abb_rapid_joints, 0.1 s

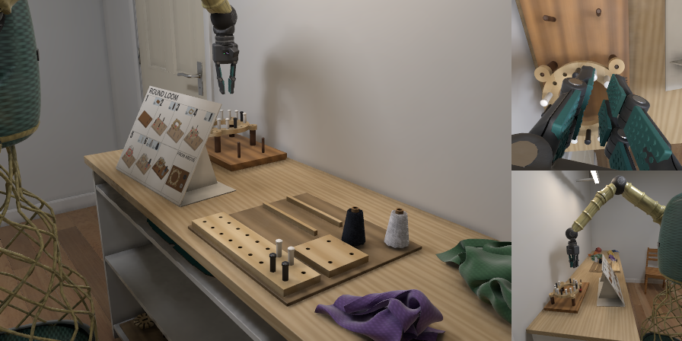R joints 129 -14 25 86 -16 -43 139, 772 129 252, 1 1 -100, -98 19 -1, 17. Torso joints 768. Base. Camera 237 -1443 521, 36 88 -33, 92 -38 -1
MoveAbsJ [129.0,-13.8,24.8,85.9,-16.0,-43.0,139.0], vmax, fine, tool0;
g_MoveTo 17.3;
Set_torso [768.0];
Set_base [0.0,0.0,0.0];

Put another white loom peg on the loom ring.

MoveAbsJ [132.4,-10.5,25.5,88.3,-16.6,-45.6,136.9], vmax, fine, tool0;
g_MoveTo 26.3;
